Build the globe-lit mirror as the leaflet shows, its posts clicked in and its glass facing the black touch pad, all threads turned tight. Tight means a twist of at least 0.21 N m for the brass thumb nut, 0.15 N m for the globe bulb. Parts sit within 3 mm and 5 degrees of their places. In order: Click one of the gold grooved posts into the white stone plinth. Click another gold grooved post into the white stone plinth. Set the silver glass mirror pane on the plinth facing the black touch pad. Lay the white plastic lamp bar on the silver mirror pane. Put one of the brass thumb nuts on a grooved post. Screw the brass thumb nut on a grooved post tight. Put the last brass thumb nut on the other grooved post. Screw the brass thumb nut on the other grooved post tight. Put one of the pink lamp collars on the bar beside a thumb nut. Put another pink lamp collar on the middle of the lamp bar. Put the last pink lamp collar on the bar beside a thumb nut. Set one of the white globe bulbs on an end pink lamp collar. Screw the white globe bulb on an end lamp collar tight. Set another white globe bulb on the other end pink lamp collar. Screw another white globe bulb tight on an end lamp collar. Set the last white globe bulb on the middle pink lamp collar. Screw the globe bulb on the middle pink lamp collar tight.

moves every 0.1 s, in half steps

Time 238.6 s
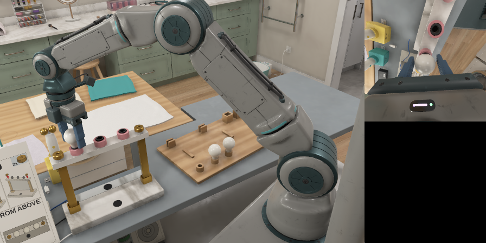C531 R419626438499600499581500441054e500543411

R503442504502498501500
R512424512503492499500
R524430528505482498500
R547458559513464497500
R573492587520446496503
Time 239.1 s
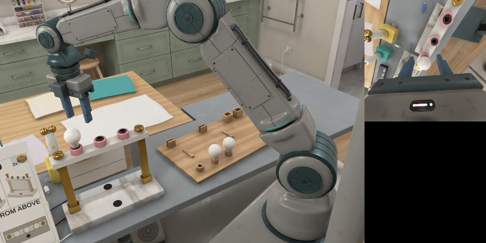C531 R427611447499600506591503459054e506537411

R584508602522436495500
R583508603522434495500
R582508601525434494500
R582510601525436494500
R583512599522436495500
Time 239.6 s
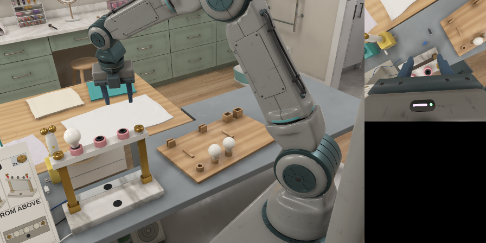C531 R449613475493596527598502519057e522529414

R584514597521434495500
R587518590521434495500
R590522580517434493503
R595530569512436493500
R601540558507438490500
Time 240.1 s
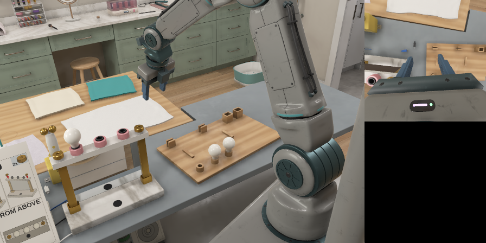C531 R474620496480592534570490571060e537525419

R606552539502442487500
R606560516495446484500
R603570490487456480500
R600576469481464480500
R598580455478470476500
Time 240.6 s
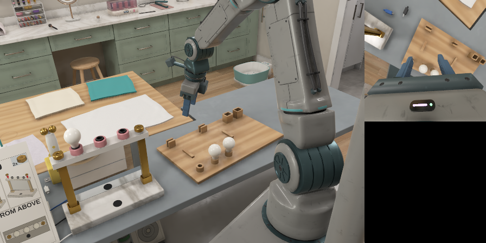C531 R502638496484597517533489594060e549526428

R597578452477474475500
R585580455478478478500
R570578463482482482500
R542566478490490488500
R517550493
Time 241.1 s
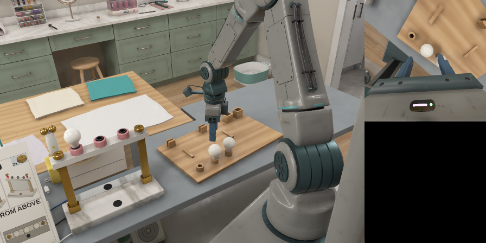C531 R519658487498600500517500599060e551531438

R504528497499500497500
hold
hold
hold
R500526504
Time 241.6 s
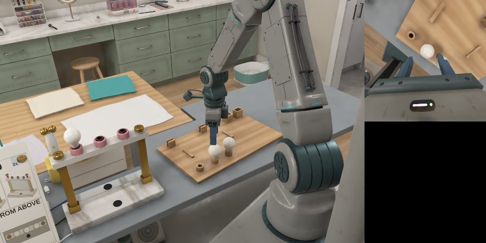C531 R519660487499600500517500599060e549533440

R503552508
R503566508
R502562505
R502554501
R502544501
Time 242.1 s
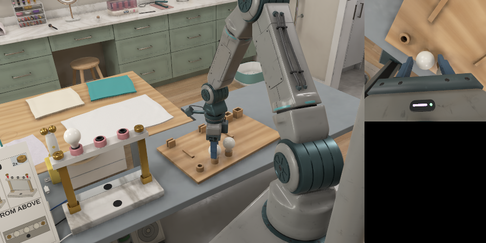C531 R520676488499600500517500599060e546541450

R500526500
hold
R501500498
hold
R500500500
hold
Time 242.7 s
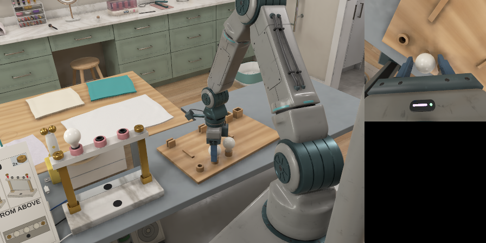C531 R520679488499600500517500599060e544543452

R500500500501500498480
hold
hold
hold
R500484500
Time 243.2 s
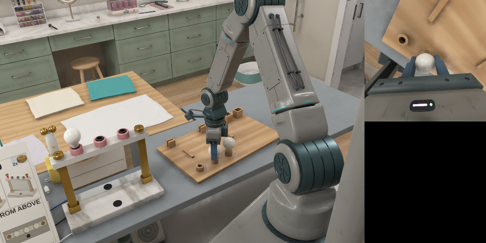C531 R520679488499600501517499599043e544543452

R500460500
R500436500
R500422500502500501500
R482418505509488504500
R452420512522468506500
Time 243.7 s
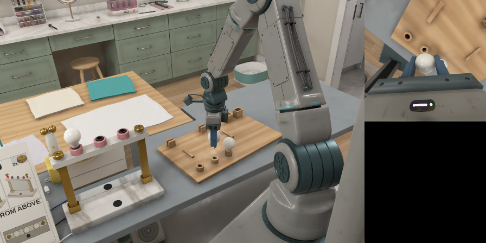C531 R519662489498600504514497599043e548534441

R424428518534448508500
R405436520545436509500
R398438517547428510500
R396436507542424505500
R398436494538422499500
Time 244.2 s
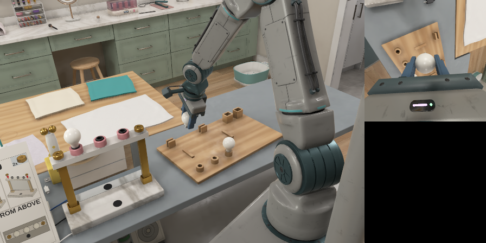C531 R497645493483593532465464586043e546526427

R400436482533420492500
R403434470527418486500
R409434462521418479500
R415436451515420474500
R417436437506420470500
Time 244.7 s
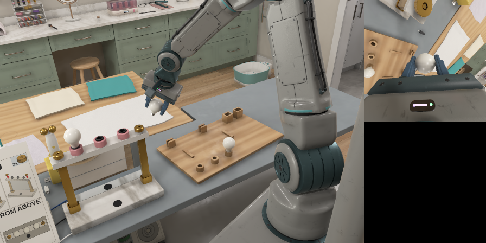C531 R469626484467588534411459521043e548524423

R425436425497424465500e504516538
R437440415487428458500e482524549
R446446411480434454500
R451454409476440453500
R465476427479456461500
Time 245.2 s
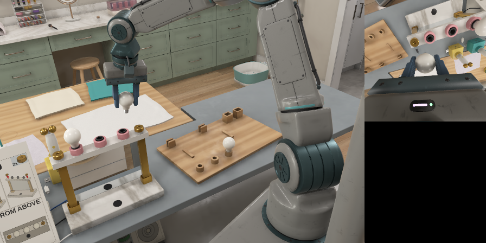C531 R452610461489599507408492462043e541531435

R483510458487476476500
R495526482495490491500
R500516496499498497500
hold
hold
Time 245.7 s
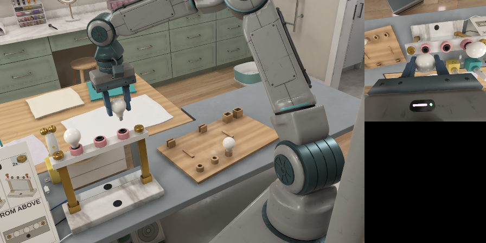C531 R450613455499600501412500452043e534535438

hold
R502500501
hold
R502502501
hold
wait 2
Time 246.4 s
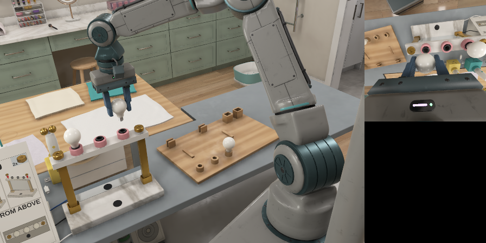C531 R450613456499600501412500452043e534535438

R500516500
R498534499497500501500
R498538499
R500530500
R500516500
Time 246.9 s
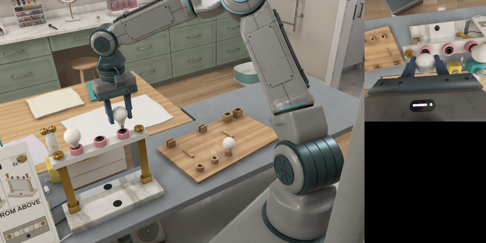C531 R450620456499600500412499452043e533537441

hold
hold
hold
hold
R500504500
R500508500
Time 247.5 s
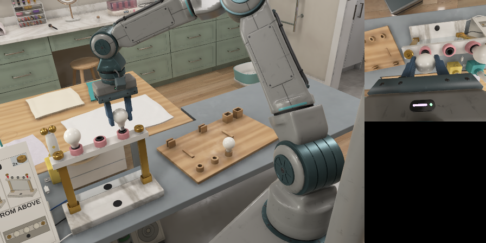C531 R450621456499600500412499452043e533537441

R501512498
R503512499
R502512501
hold
R500500500
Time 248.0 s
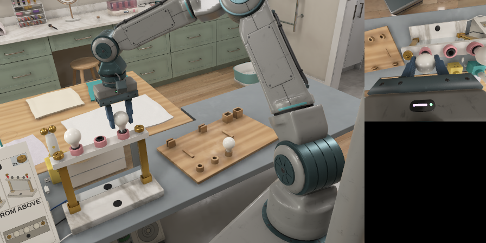C531 R450623456499600500412499452043e533538441

hold
hold
hold
hold
hold
R501502498500548500500
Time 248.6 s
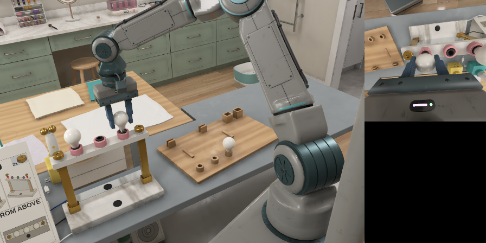C531 R450623456499600500412499452043e533538441

R500504500500598500500
R500506500500618500500
R500508500500620500500
R500508500501620498500
R499508502499620497500
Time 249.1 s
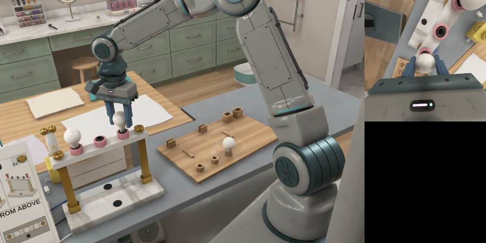C531 R450623456499600500413499549043e529534433

R500506500500620500500
R500506500500620500500
R500506500500620500500
R499506502498618499500
R501506503498618499500
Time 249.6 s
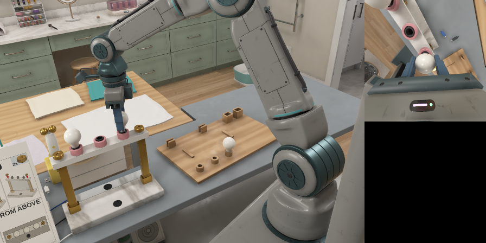C531 R449623456498600500504500600043e525532425

R502506501501620498500
R502506501501620498500e488498483
R502506501500620500500
R502506501500620500500
R502506501501620498500
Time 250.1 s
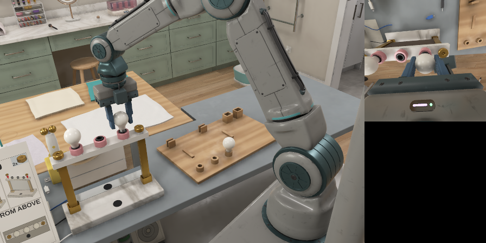C531 R449624456498600500591501541043e523530420

R502506501499620497500
R504506502498620499500
R504506502501620498500
R504506500501620498500
R504506500501620498500
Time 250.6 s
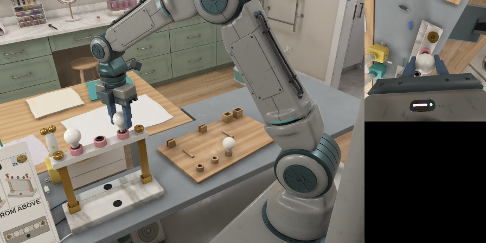C531 R450624456499600500577501437043e519530414

R504506500500612500500
R504506502498570499500
R502506501499526497500
hold
R504504500500500500500
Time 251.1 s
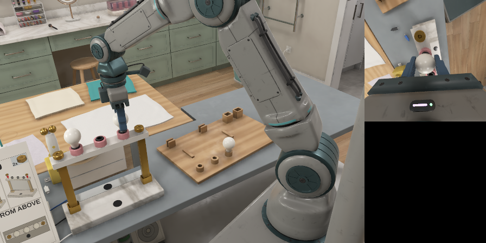C531 R450624456499600500534500406043e517530411

hold
hold
R502500501500500500500
hold
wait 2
R502502501498450499510
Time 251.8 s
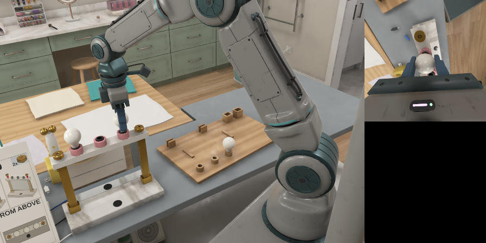C531 R450624456498600500534501406043e518530411

R502504501499400497509
R502504501500382500500
R498500499500380500500
R500498500500380500500
R500500500498380499500
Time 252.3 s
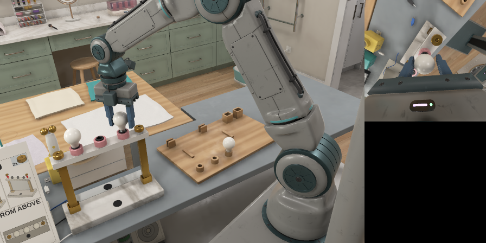C531 R450624456499600500598501480052e520530416

R500500500498380499500
R500498500500380500500
R500498500500382500500
R500500500500382500500
R500500500500380500500
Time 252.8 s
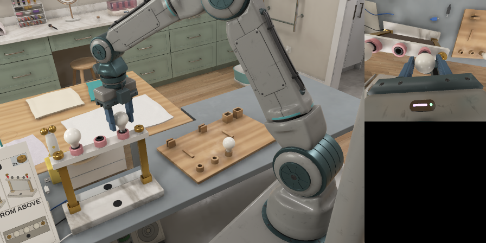C531 R450624456499600501562500578052e523531421

R500500500498380499500
R500500500498380499500e514506529
R499500502500382500500
R500500500500382500500
R501500498500380500500
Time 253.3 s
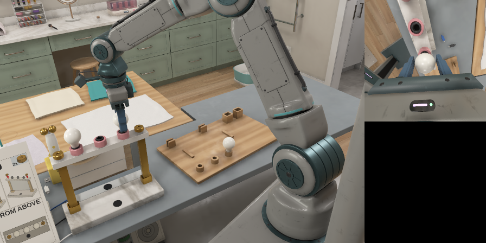C531 R450624456499600500458499591052e527532428

R500500500500380500500
R499498502500382500500
R500498500500382500500
R500500500500380500500
R500500500500380500500e516518539
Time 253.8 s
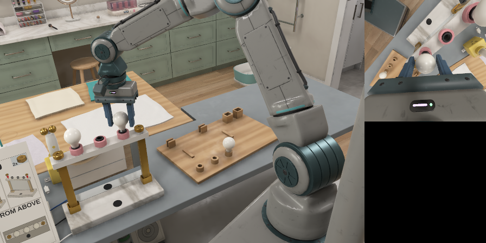C531 R450624456499600500400499502052e530535435

R500500500500396500488
R500500500500480500500
R501500498500570500500
R501502498500614500500
R500502500500620500500
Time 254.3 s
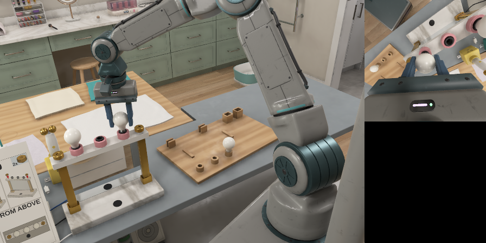C531 R450624456499600501400499506043e530535435

R500504500500620500500
R502506501500620500500
R502506501500620500500
R502506501500622500500
R502506501500622500500
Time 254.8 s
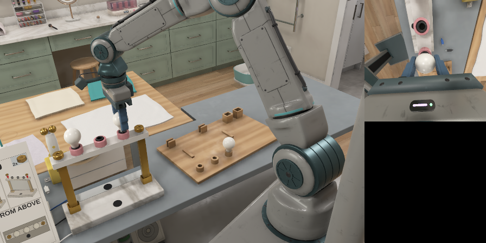C531 R450624456499600501462499592043e526532427

R502506501500620500500
R502506501500620500500
R502506501500620500500
R502506501500620500500
R502506501498620499500
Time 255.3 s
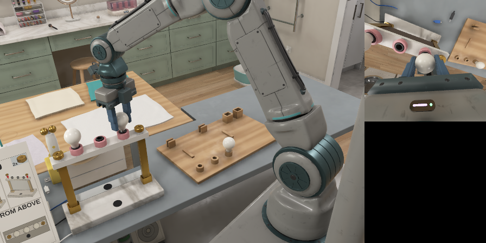C531 R450624456499600501566500575043e523531420

R502506501498622499500
R502506501501622498500e489500486
R502506501501620498500
R502506501500620500500
R502506501500620500500
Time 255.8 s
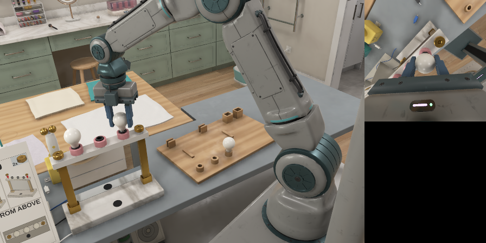C531 R449624456499600500596501473043e520530416

R502506501500620500500
R502506501500620500500
R504506502500622500500
R504506502500622500500
R504506502501612498500
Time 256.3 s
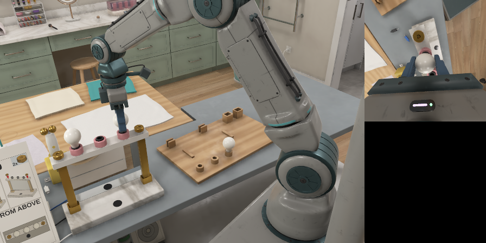C531 R449624456498600500518500402043e517530410

R504504502501570498500
R502504501500526500500
hold
hold
R500500500
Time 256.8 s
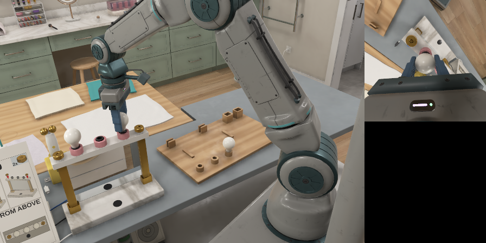C531 R449624456498600500486500401043e516531408

hold
hold
R502500501
R502500501500482500510
R502502501499436497509
R504504502501398498500
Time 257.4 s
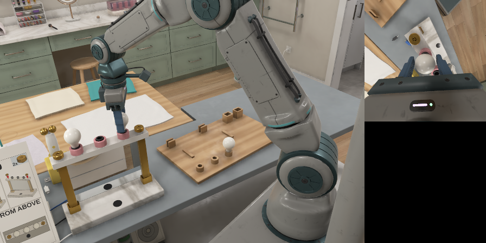C531 R450625456499600500517500402052e516531409

R502502501500382500500
R501500498500380500500
R500498500498380499500
R500500500498382499500
R500500500500382500500
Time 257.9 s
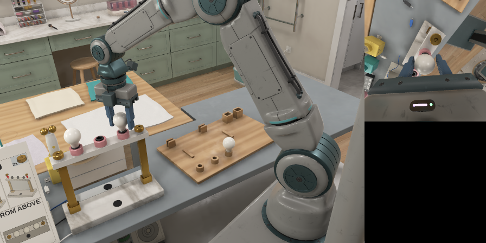C531 R450625456500600500596500471052e519531415

R500498500499380502500
R500498500498380499500
R500500500498382499500
R500500500500382500500
R500500500500382500500
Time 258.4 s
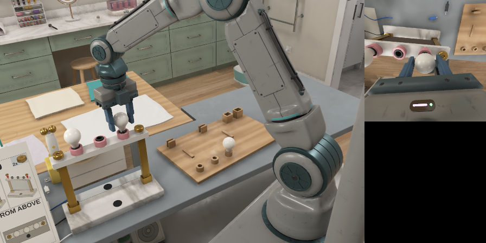C531 R450625456499600500569500573052e522531420

R500500500500380500500
R499500502500380500500
R500500500500382500500e514506529
R500498500498382499500
R502498501498380499500
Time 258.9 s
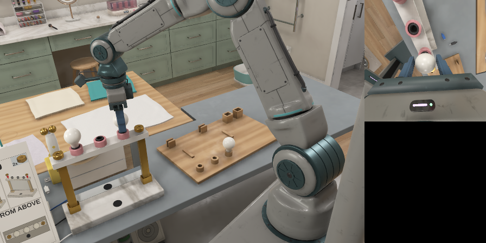C531 R450624456499600500466500594052e526532426

R500500500500380500500
R500500500500382500500
R500500500500382500500
R500500500500382500500
R500500500500380500500
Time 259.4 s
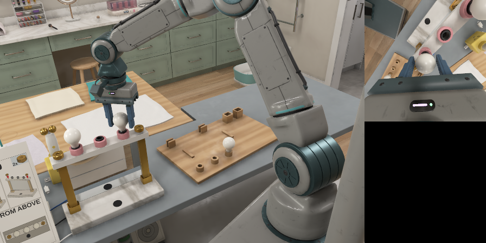C531 R450624456499600501401499512052e529534433

R500498500500380500500
R500498500500418500488
R500500500500510500500
R501502498500586500500
R503502499500616500500
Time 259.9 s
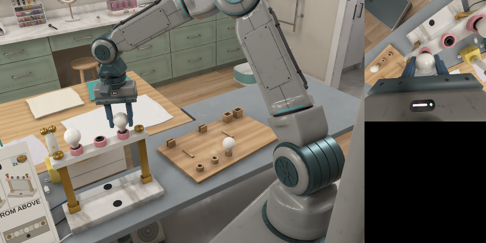C531 R450624456499600501400499507043e530535435

R502504501500622500497
R502506501500622500497
R502506501500608500497
R502506501500578500500
R502506501500552500500
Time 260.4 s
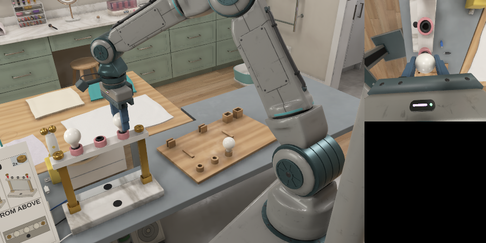C531 R450624456499600500445499583043e527532428

R502506501500542500500
R502506501498540499497
R502506501498538499497
R502506501500550500500
R502506501501582498500
